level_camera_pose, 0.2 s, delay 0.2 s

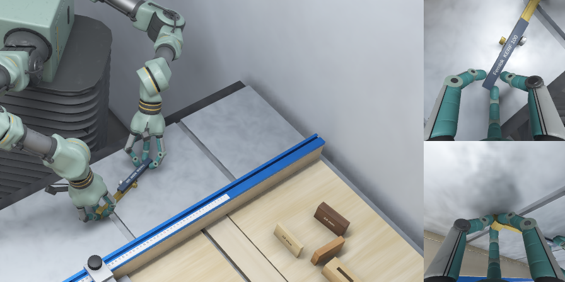R -78 1519 1016, 28 96 4, 49 -18 85, 12, tips 0 -10 146, 14 8 146, -14 7 146. L 27 1518 1193, -1 90 -43, -89 -20 -40, 28, tips 0 20 146, 22 -12 146, -18 -10 145. Camera 1540, 11 76 64, 99 -14 0
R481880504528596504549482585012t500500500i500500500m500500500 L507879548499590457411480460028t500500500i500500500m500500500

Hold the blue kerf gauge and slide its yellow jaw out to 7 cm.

R479880504528596503553482583000t500509496i484493492m516494492 L507870549499590457411480460042t500508501i503498501m493495501
